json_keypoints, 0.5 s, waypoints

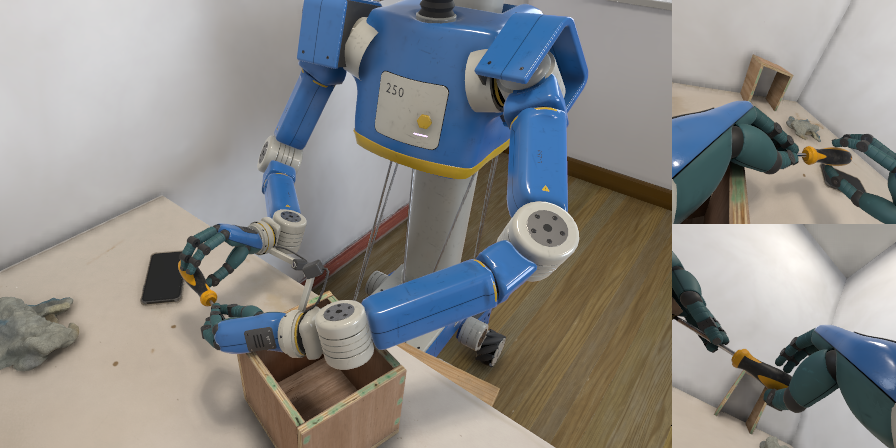R 633 -98 858, 94 -4 -33, 32 -12 94, 36, tips 15 21 124, 24 72 125, 6 72 125. L 670 2 859, -28 -88 -38, -95 31 -2, 0, tips 16 -40 124, 24 -50 125, 7 -53 126. Base. Camera 1004 483 1443, -64 -49 -59, -61 79 0
{"right": {"points": [519.6, -93.3, 896.9, 624.1, -94.4, 831.5, 641.9, -101.3, 884.1], "thumb": [15.5, 21.1, 124.2], "index": [24.1, 72.0, 125.0], "middle": [6.4, 72.2, 124.6]}, "left": {"points": [703.9, 107.2, 904.8, 660.3, 4.7, 859.0, 679.3, -1.6, 859.4], "thumb": [16.4, -40.2, 124.4], "index": [23.8, -49.6, 125.3], "middle": [6.7, -52.8, 125.8]}, "base": [0.0, 0.0, 0.000]}

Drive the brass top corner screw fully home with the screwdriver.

{"right": {"points": [521.3, -93.5, 895.9, 626.8, -95.2, 833.9, 642.3, -101.1, 879.3], "thumb": [15.6, 22.2, 124.3], "index": [24.1, 64.1, 125.0], "middle": [6.4, 67.9, 124.7]}, "left": {"points": [703.4, 107.6, 893.8, 659.0, 3.6, 852.4, 678.2, -2.6, 852.5], "thumb": [16.1, -46.0, 122.6], "index": [23.1, -47.8, 124.5], "middle": [6.6, -49.0, 124.2]}, "base": [0.1, 0.1, 0.000]}
